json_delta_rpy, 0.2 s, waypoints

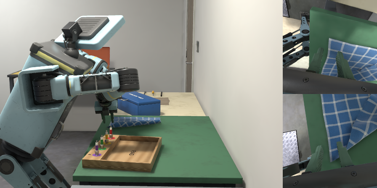R 266 185 44, 5 51 -86, 100 1 6, 32. L 264 414 41, 6 -36 -93, 100 1 6, 30. Base. Camera 506 -1806 557, -3 98 -18, 100 3 0

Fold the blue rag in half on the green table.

{"right": {"position": {"x": 3.8, "y": -3.2, "z": -17.5}, "grip": 0.28}, "left": {"position": {"x": 2.1, "y": 0.5, "z": -18.6}, "rotation": {"roll": 0.1, "pitch": 0.0, "yaw": -0.1}, "grip": 0.27}}
